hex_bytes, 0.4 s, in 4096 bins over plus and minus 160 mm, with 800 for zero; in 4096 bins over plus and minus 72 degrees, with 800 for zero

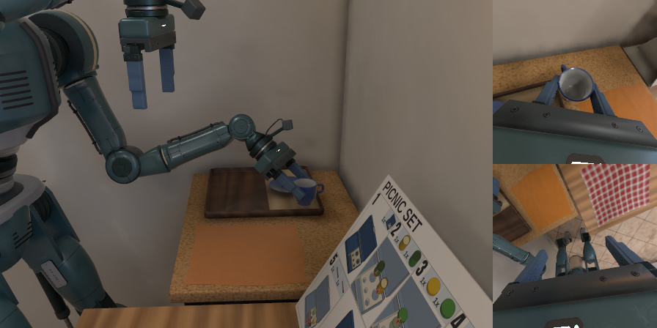R -154 168 767, 0 100 0, -21 0 -98, 110. L 129 461 1024, 70 62 -36, -46 0 -89, 56. Camera 549, -1 36 93, 100 2 0

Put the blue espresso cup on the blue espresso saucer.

8007FF8008008008000005F146558089580F78B942
